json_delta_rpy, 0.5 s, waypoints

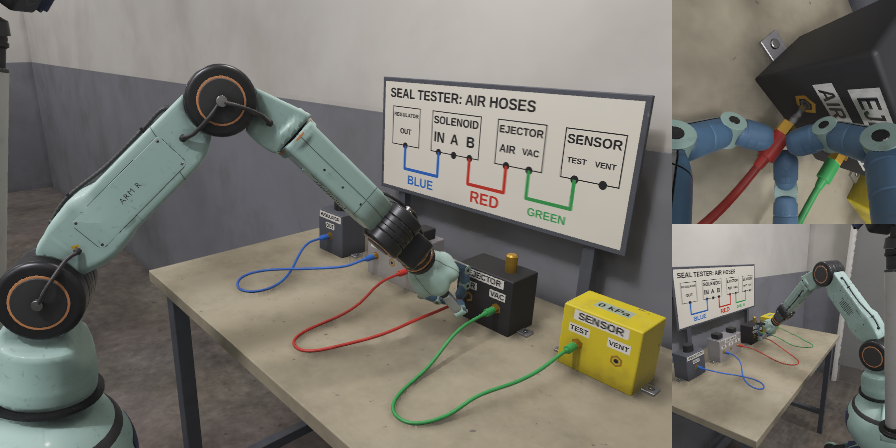R 625 -232 901, 69 -6 -73, 29 -89 35, 11, tips 0 -17 132, 9 6 131, -10 8 131. Base. Camera -160 -843 1388, 59 75 -32, 79 -62 0

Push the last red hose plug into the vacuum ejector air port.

{"arm": {"position": {"x": 8.7, "y": 0.8, "z": -0.2}, "rotation": {"roll": 0.2, "pitch": -3.2, "yaw": 0.0}, "grip": 0.00, "thumb": {"thumb_x": 0.0, "thumb_y": 6.8, "thumb_z": -4.8}, "index": {"index_x": 1.0, "index_y": 0.5, "index_z": 1.6}, "middle": {"middle_x": 3.0, "middle_y": -7.2, "middle_z": -4.1}}}
